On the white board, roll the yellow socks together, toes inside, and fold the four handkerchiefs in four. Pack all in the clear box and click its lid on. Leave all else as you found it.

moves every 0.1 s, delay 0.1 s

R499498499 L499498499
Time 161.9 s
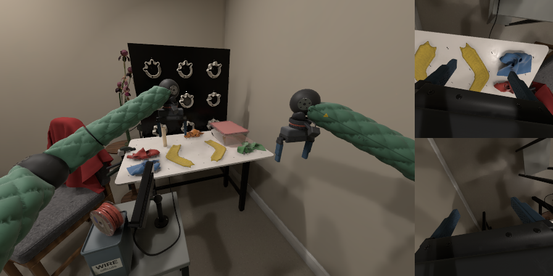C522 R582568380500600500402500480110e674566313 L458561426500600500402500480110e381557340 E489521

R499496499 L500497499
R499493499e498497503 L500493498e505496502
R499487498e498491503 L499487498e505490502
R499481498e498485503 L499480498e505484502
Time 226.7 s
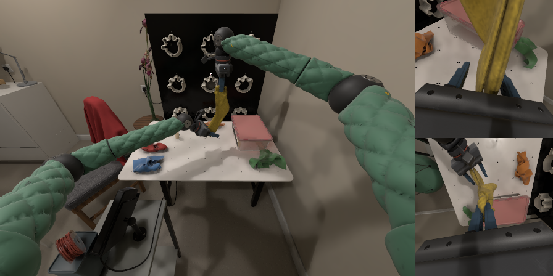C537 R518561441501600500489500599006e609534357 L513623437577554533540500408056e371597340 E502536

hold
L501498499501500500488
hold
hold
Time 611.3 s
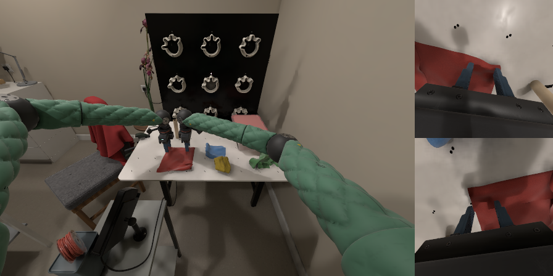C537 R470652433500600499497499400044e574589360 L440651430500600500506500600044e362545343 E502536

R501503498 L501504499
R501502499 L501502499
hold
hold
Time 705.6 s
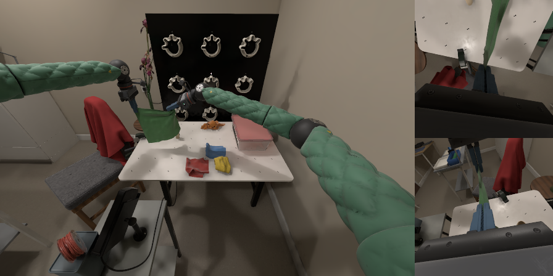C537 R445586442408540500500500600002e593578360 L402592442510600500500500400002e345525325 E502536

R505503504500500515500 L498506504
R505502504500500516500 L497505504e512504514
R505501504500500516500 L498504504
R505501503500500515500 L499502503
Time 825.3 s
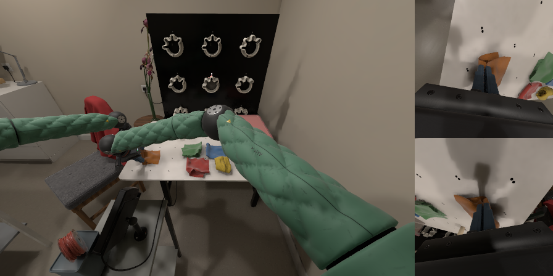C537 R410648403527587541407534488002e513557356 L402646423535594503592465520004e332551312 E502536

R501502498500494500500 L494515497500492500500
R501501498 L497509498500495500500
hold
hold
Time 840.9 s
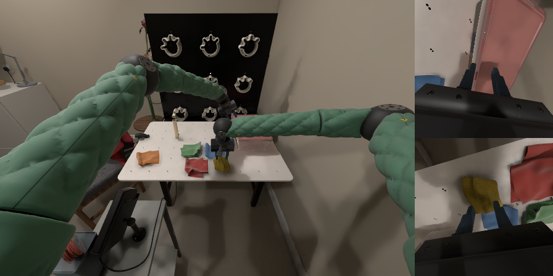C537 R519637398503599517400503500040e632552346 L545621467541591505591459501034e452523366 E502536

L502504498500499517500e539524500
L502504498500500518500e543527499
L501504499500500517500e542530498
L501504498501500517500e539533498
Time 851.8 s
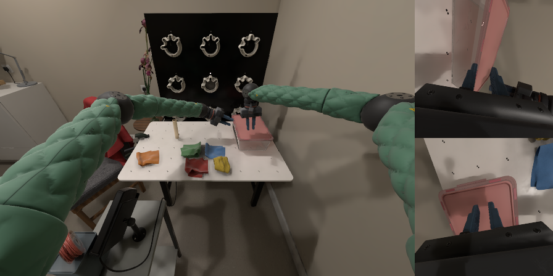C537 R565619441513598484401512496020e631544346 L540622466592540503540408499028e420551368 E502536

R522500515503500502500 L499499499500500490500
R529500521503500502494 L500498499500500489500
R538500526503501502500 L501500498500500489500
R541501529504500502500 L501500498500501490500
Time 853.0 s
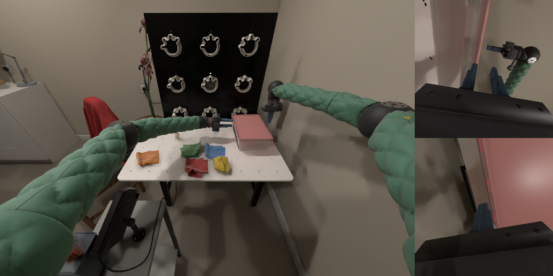C537 R602623468503600495400503498000e631551346 L542624466600501501501400499028e420579365 E502536

R497520499503500502500 L503500500
R495517498503500502500 L502500499
R496510498 L501500498
R498502499
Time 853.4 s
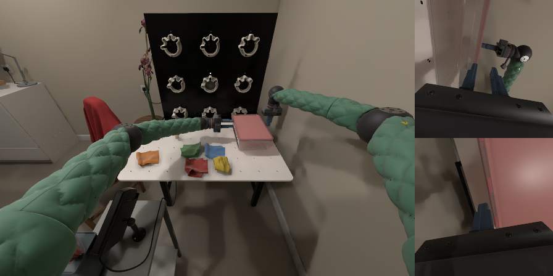C537 R601631468500600499400500498000e633555345 L543625466600500501500400499028e422580365 E502536

hold
hold
hold
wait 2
R499497498
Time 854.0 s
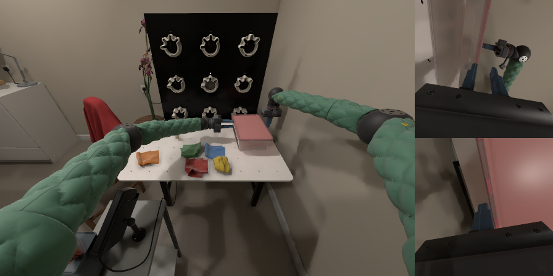C537 R601631468500600500400500498000e633555345 L543625466600500501500400499028e422580365 E502536

hold
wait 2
R498498499 L500498499
R497498499 L501498499
R495498498e484503509 L503498498
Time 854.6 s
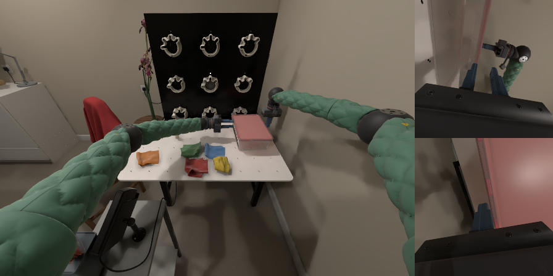C537 R601631468500600500400500498000e633555345 L544625466600500501500400499028e422580365 E502536

R494498498e484505509 L504498498
R494497499e483505509 L504498498
R495498499e483509510
L502498498
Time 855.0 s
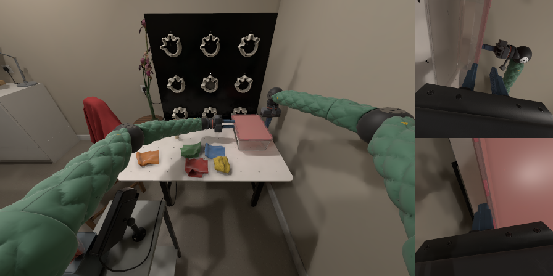C537 R600632468500600500400500498000e632554345 L545626466600500501500400499029e423580365 E502536

R495498498 L503498498
hold
L503498498500500499500
hold
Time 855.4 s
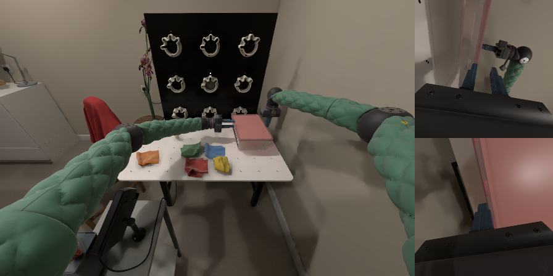C537 R600631468501600500400501498000e632554345 L545625467600500502500400499028e423580365 E502536

R495497499 L503497498
R495495499 L503496498
R496493499 L503494498
R496491498 L503492497
R496490498 L503490497
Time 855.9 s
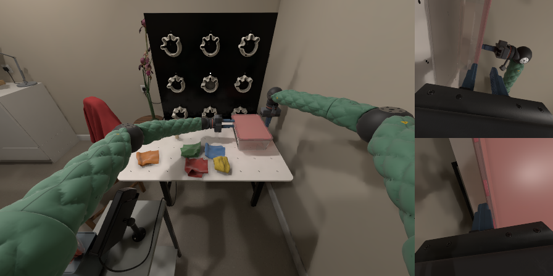C537 R600630468501600500400501498000e633553345 L544624466600500502500400500029e422579365 E502536

R495490498 L503490497
R495492499 L503492498
R495494499 L503494498
hold
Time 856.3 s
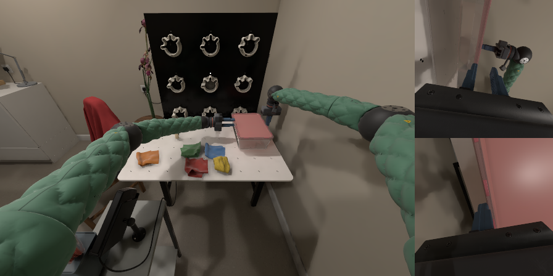C537 R600628468501600500400501498000e633552345 L544622466600500502500400500029e422578365 E502536

hold
hold
R495497497 L503497496
R494498494 L502498493
R494499491 L501499490
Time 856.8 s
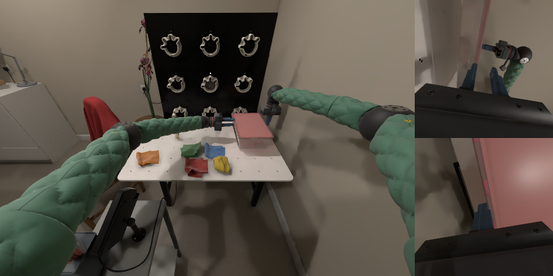C537 R600628467501600500400501498000e634552344 L544622466600500502500400500029e421578365 E502536

R493500490 L501500489
R494500490 L501501490
R495501492 L502501491e513507500
R495502494 L503502493
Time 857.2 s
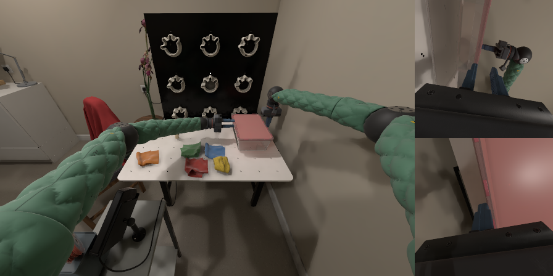C537 R599629464501600500400501498000e637553343 L544623463600500502500400499029e417579364 E502536

R495502496 L503502495
R495502497 L503503496
R496501498 L502501497
R498499498 L500499497
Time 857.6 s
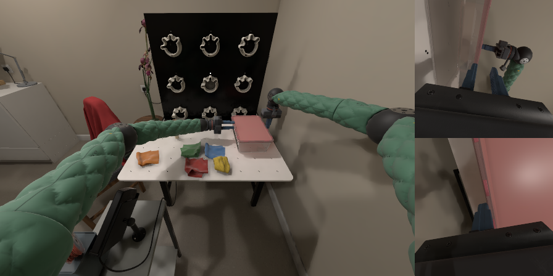C537 R599631463501600500400501498000e637553342 L544625462600500502500400499028e417579364 E502536

R501498499 L497499497
R504498499 L494499498
R506498499 L492498499
L494498499
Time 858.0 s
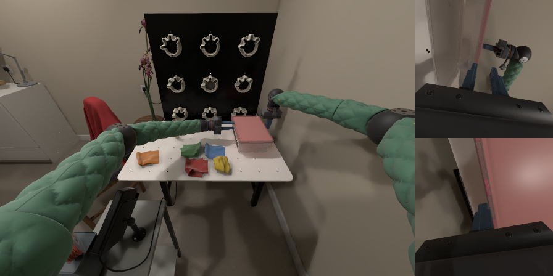C537 R600631463500600500400500498000e638554342 L542625461600500502500400500028e416580364 E502536

hold
R500498499
R500498499
L499498499500499501500
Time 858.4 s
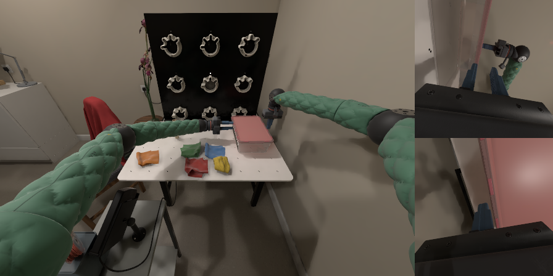C537 R601631463500600500400500498000e638554342 L542625461600500502500400499028e415580364 E502536

R499496500501500499500 L499498497499497505500
R499494501 L498497494499495509500
R499491502501500499500 L497495490499493511500
R499489503502500499500 L496494485498493512500
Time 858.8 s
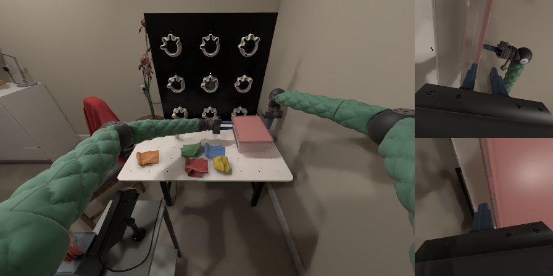C537 R601630463501600500400501498000e638553342 L542625460599508506508400501028e409573363 E502536

R499487505 L497492482498493512500
R500487506501500499500 L496491479498493512500
R499487508501500499500 L496491477498494513500
R499488508502500499500 L495491477498494512500
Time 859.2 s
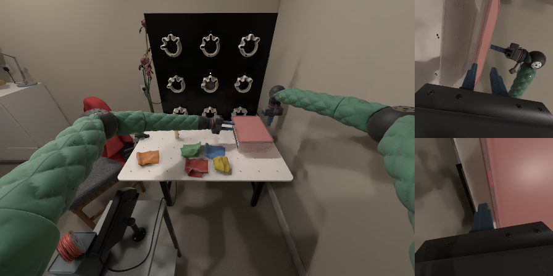C537 R601626466502600502400502498000e636551343 L540622453596525516524403506028e400558363 E502536

R499489508 L496492477499493512500
R500491508502500499514 L495495477498493512503
R496493511503500499512 L498494478498490509500
R494494513504500500523 L499495479497487506500
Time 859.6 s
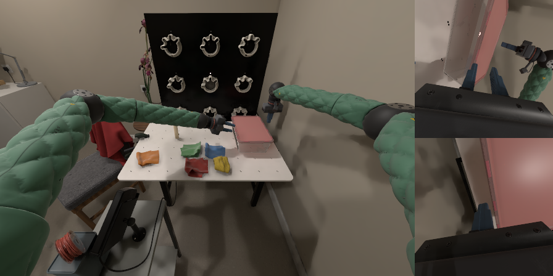C537 R601623471503600505400503498010e633550345 L539619443587541527540409512031e397541362 E502536

R490495517505500501500 L501497477497485504500
R487495519505500501523 L503494477498485504500
R484495521505500500500 L506496475498485504500
R480495523505500500512 L508495474498485504500e510496503
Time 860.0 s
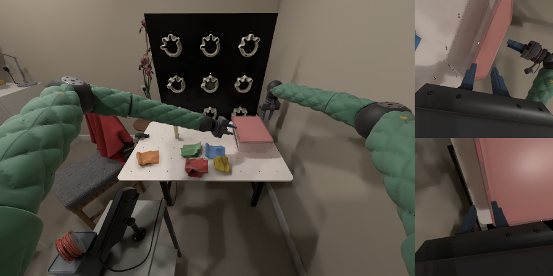C537 R597621478502599511400502498035e627551349 L540619435578547541541412523031e396535361 E502536

R479496523505500501500 L510496474497485504503
R480496521505500501500 L509498477497486503500
R487497513 L507498485499491502500
L502499493500496501500
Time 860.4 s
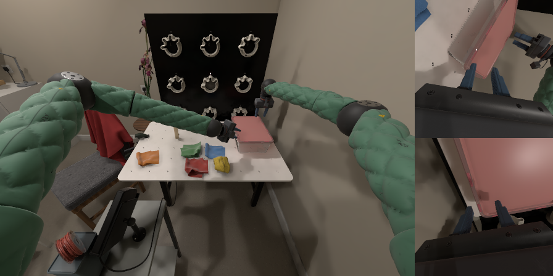C537 R589621488500599517400501498047e617552354 L545618425566552554539415535034e399534362 E502536

hold
hold
hold
L499498499
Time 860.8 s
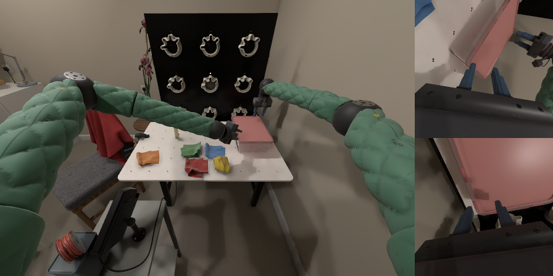C537 R589621488501598517400501498047e617552354 L545618425565552555539415535034e399534362 E502536

hold
hold
R491497507502500500511 L504498492499494501500
R484497516504499500523 L509498485498488503500
R479497519505499500500 L513498482497484504500
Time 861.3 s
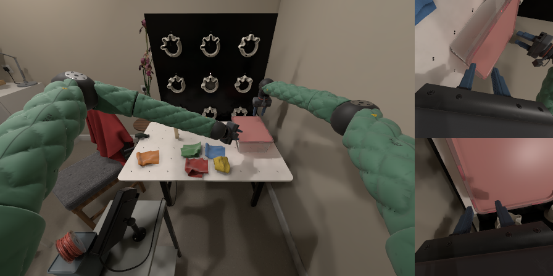C537 R586621492500598520400501498057e613553356 L547618423560554559538416539034e402533363 E502536

R483497516505500500517 L512499486498484503500
R485496513505500501500 L512499490501485501500
R486497511504500500505 L513499492504486499503
R486497510504500500500 L514499493506487498500
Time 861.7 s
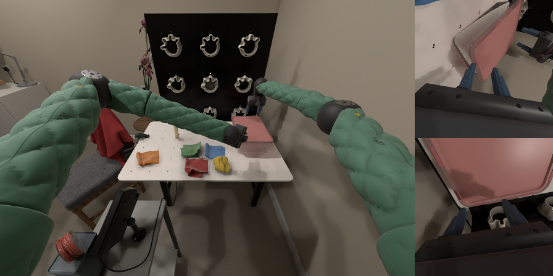C537 R579620499499597526400500498079e605554358 L553618418543554572529416546034e412535366 E502536

R485498510504500500505 L515500493507487498500e532521508
R488499509504500500500 L515501494507487498500
R487499509504500500505 L516502494506487498500
R488501507503500500500 L515504494506487497500
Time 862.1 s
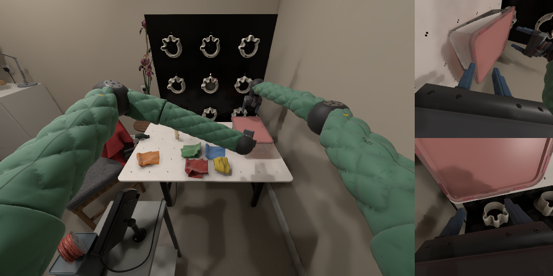C537 R574622504499595531400500498089e599555360 L559620416531546583518411543037e425543368 E502536

R488500507503500500505 L515503495507487497500
R489500505504500499500 L514504495507487498500e538523503
R491500504504500499505 L513504496506487498503
R493500502504500500500 L512504496506487498500
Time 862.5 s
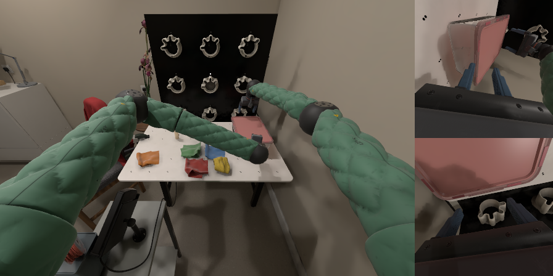C537 R571623506499594535400500498099e594556361 L565622415518539590509408538040e439551369 E502536

R494501500503500500500 L509504497507487497500e533520499
R496504498 L508505499510490498500
R496508498501500500500 L508506501514493499500
R497510497 L506507503516494499500
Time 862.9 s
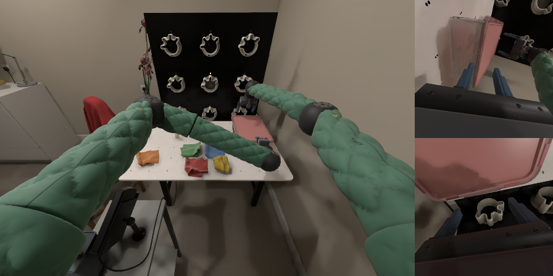C537 R569624508499593537400500498099e593557362 L568623415506526597502403525040e451555369 E502536

R497513496 L505507503516495499500
R498510496 L504505502516495500500
R498507496 L503501501515496500500e525513495
R499502496 L501500500510497500500
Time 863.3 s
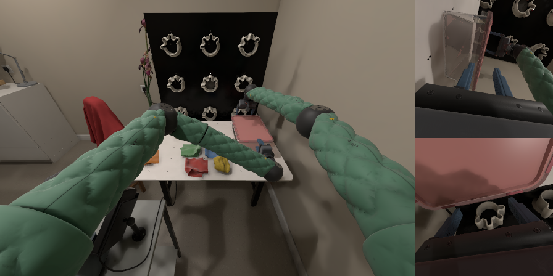C537 R569630507499593537400500498099e593560361 L570626416499504600500400504040e461561367 E502536

hold
hold
hold
R498497496 L499498503
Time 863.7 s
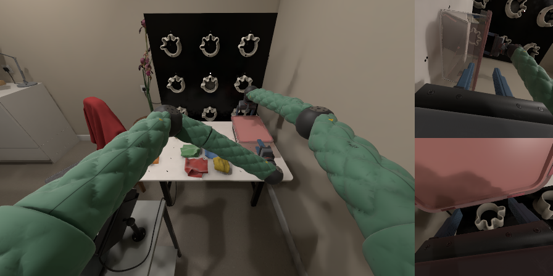C537 R569631507499593537400500498099e593561362 L570627416498500600500400500040e463562367 E502536

R499497495 L499498506
R499497494 L498497508
R499497494 L498497509
R498497494 L498497509
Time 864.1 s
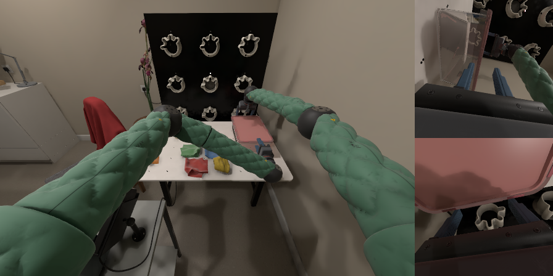C537 R568631506499593537400500498099e595560361 L570626420498500600500400500040e462562367 E502536

L499497507
R499497496 L499497505
R499497496 L499498504
R500497495 L499498503
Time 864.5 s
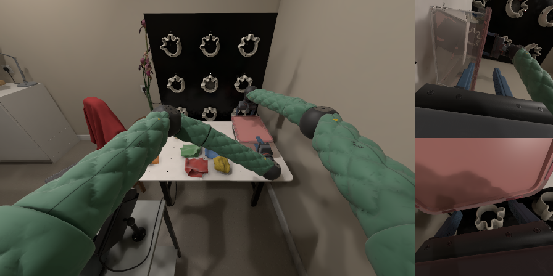C537 R568631505499593537400500498099e596560361 L570626423498500600500400500040e462562367 E502536

L499497503
hold
R499497495 L498496503
hold
